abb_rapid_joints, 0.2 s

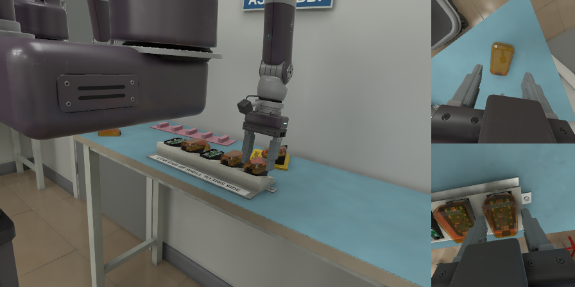R joints -6 52 14 101 2 21 3, 408 -148 62, -14 0 -99, 1 -100 0, 57. L joints 40 43 26 88 0 22 98, 375 450 90, 0 1 -100, 67 74 1, 65. Torso joints 787. Base. Camera -181 -448 302, 77 57 -30, 61 -79 8
T_ROB_R: MoveAbsJ [-6.1,52.0,14.3,100.5,2.0,21.2,3.5], vmax, fine, tool0;
T_ROB_R: g_MoveTo 57.1;
T_ROB_L: MoveAbsJ [39.7,42.8,26.3,88.0,-0.3,22.4,98.2], vmax, fine, tool0;
T_ROB_L: g_MoveTo 65.1;
Set_torso [786.5];
Set_base [0.0,0.0,0.0];

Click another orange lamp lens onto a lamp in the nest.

T_ROB_R: MoveAbsJ [-6.2,49.9,15.1,102.8,2.0,18.1,3.9], vmax, fine, tool0;
T_ROB_L: MoveAbsJ [39.7,43.7,26.5,87.5,-0.3,21.8,98.2], vmax, fine, tool0;
Set_base [-0.1,0.0,0.0];
